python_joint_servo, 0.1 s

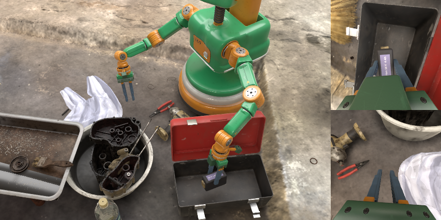R joints 46 19 -22 48 58 -81 117, 464 -136 97, 12 49 -87, 90 -42 -11, 23. L joints 95 72 -122 64 98 -54 -18, 380 474 144, 19 13 -97, -15 -98 -16, 44. Torso joints 90. Camera 890 945 1459, -31 -53 -79, -85 52 -1
right.servo_j([0.797, 0.336, -0.385, 0.842, 1.014, -1.420, 2.040])
right.gripper.move(0.023)
left.servo_j([1.652, 1.256, -2.123, 1.112, 1.702, -0.943, -0.308])
left.gripper.move(0.044)
torso.move(0.090)

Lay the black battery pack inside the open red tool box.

right.servo_j([0.796, 0.336, -0.384, 0.842, 1.015, -1.419, 2.038])
left.servo_j([1.461, 1.140, -2.129, 1.023, 1.749, -0.795, -0.167])
left.gripper.move(0.030)
